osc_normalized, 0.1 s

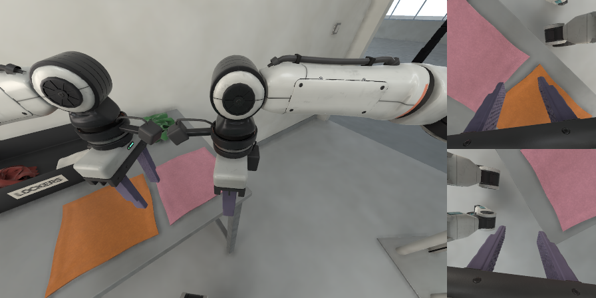R 336 12 146, 0 0 -100, 100 0 0, 58. L 334 215 147, 1 0 -100, -100 0 -1, 60. Base. Head 6 43. Camera 153 8 474, 73 7 -68, 10 -100 0

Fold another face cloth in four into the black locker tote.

[0.000, 0.000, 0.000, 0.000, 0.000, 0.000, 0.09, 0.000, 0.000, 0.000, 0.000, 0.000, 0.000, 0.06, 0.000, 0.000, 0.099, 0.000, 0.000]
